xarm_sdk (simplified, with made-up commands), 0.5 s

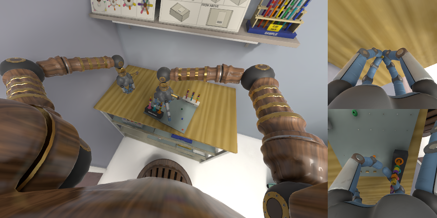R 576 110 934, 0 1 -100, -46 89 1, 6, tips 0 -13 162, 146 0 158, 0 13 163, -146 0 157. L 683 440 900, 0 0 -100, -3 -100 -1, 8, tips 0 13 178, 14 0 178, 0 -15 178, -14 1 178. Base. Camera 106 16 1618, 53 10 -84, 19 -98 0
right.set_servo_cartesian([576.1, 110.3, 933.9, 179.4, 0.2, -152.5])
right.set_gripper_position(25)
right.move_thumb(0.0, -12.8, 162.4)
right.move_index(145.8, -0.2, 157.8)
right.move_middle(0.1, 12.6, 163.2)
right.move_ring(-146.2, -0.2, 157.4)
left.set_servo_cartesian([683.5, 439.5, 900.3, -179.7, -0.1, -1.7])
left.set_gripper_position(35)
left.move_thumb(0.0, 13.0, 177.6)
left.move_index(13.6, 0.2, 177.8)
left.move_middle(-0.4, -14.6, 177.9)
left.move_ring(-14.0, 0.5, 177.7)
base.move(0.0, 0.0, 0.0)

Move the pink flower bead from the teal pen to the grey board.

right.set_servo_cartesian([569.5, 114.6, 934.2, 179.6, 0.0, -152.9])
right.set_gripper_position(34)
right.move_thumb(0.0, -12.9, 162.5)
right.move_index(146.2, -0.3, 157.5)
right.move_middle(-3.5, 14.0, 163.7)
right.move_ring(-146.2, -0.2, 157.0)
left.set_servo_cartesian([683.5, 439.7, 900.2, -179.7, -0.1, -1.7])
left.set_gripper_position(0)
left.move_thumb(0.0, 9.5, 175.8)
left.move_index(9.3, 0.4, 175.6)
left.move_middle(-0.4, -10.3, 175.7)
left.move_ring(-9.3, 1.1, 175.7)
